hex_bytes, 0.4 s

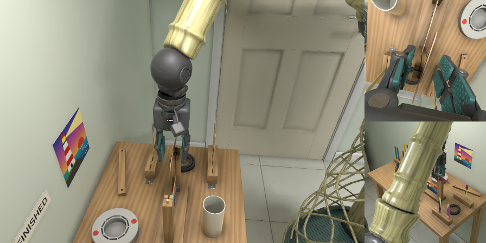R -22 498 540, 0 100 -1, -100 0 9, 44. Base. Camera 691, 0 60 80, 100 0 0

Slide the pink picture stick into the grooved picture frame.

7FA7F88037FC8067FEF37800800800
